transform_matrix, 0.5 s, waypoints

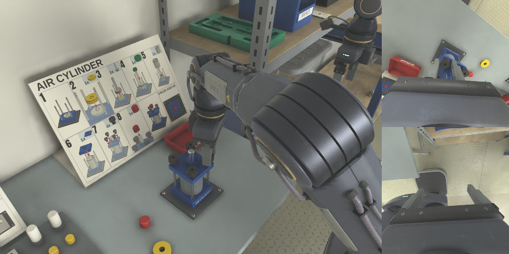R 329 -235 207, 0 0 -100, 0 -100 0, 110. L 470 164 137, 0 0 -100, -41 91 0, 30. Base. Camera 141 588 650, 53 -58 -62, -74 -67 -1
right matrix: 1.000 0.000 -0.002 0.329 0.000 -1.000 0.000 -0.235 -0.002 0.000 -1.000 0.207; gripper: 0.110
left matrix: -0.913 -0.407 -0.001 0.470 -0.407 0.913 -0.001 0.164 0.001 0.000 -1.000 0.137; gripper: 0.030
base: 0.000 0.000 0.000

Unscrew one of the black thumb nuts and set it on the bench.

right matrix: 1.000 0.000 -0.002 0.329 0.000 -1.000 -0.001 -0.235 -0.002 0.001 -1.000 0.207
left matrix: -0.954 -0.301 -0.002 0.471 -0.301 0.954 0.000 0.164 0.002 0.000 -1.000 0.137; gripper: 0.000
